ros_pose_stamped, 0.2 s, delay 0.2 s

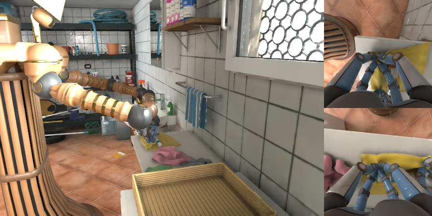R 605 -55 46, 0 0 -100, 68 73 0, 2, tips 0 -11 179, 9 0 178, -1 11 178, -13 3 180. L 597 107 36, 0 0 -100, 68 73 0, 10, tips 0 15 178, 15 0 178, 0 -14 177, -16 -1 177. Base. Camera 264 -1393 611, 29 92 -25, 95 -31 -1
right_pose: {position: {x: 0.6054, y: -0.0546, z: 0.0457}, orientation: {x: -0.368, y: -0.930, z: -0.002, w: 0.002}}
right_gripper: {position: 0.0023}
right_thumb: {thumb_x: 0.0000, thumb_y: -0.0105, thumb_z: 0.1787}
right_index: {index_x: 0.0088, index_y: 0.0004, index_z: 0.1783}
right_middle: {middle_x: -0.0010, middle_y: 0.0114, middle_z: 0.1780}
right_ring: {ring_x: -0.0127, ring_y: 0.0027, ring_z: 0.1796}
left_pose: {position: {x: 0.5973, y: 0.1067, z: 0.0356}, orientation: {x: -0.368, y: -0.930, z: -0.001, w: 0.002}}
left_gripper: {position: 0.0097}
left_thumb: {thumb_x: 0.0000, thumb_y: 0.0151, thumb_z: 0.1779}
left_index: {index_x: 0.0150, index_y: 0.0004, index_z: 0.1785}
left_middle: {middle_x: 0.0001, middle_y: -0.0142, middle_z: 0.1771}
left_ring: {ring_x: -0.0159, ring_y: -0.0006, ring_z: 0.1771}
base: {forward: 0.0000, left: 0.0000, turn_left: 0.000}

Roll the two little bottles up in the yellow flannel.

right_pose: {position: {x: 0.6058, y: -0.0546, z: 0.0562}, orientation: {x: -0.368, y: -0.930, z: -0.002, w: 0.002}}
right_gripper: {position: 0.0000}
right_thumb: {thumb_x: 0.0000, thumb_y: 0.0044, thumb_z: 0.1695}
right_index: {index_x: -0.0127, index_y: -0.0002, index_z: 0.1639}
right_middle: {middle_x: 0.0000, middle_y: -0.0095, middle_z: 0.1648}
right_ring: {ring_x: 0.0113, ring_y: 0.0001, ring_z: 0.1648}
left_pose: {position: {x: 0.5975, y: 0.1061, z: 0.0520}, orientation: {x: -0.368, y: -0.930, z: -0.002, w: 0.003}}
left_gripper: {position: 0.0000}
left_thumb: {thumb_x: 0.0000, thumb_y: -0.0030, thumb_z: 0.1660}
left_index: {index_x: -0.0130, index_y: 0.0004, index_z: 0.1595}
left_middle: {middle_x: 0.0000, middle_y: 0.0114, middle_z: 0.1601}
left_ring: {ring_x: 0.0099, ring_y: 0.0000, ring_z: 0.1601}
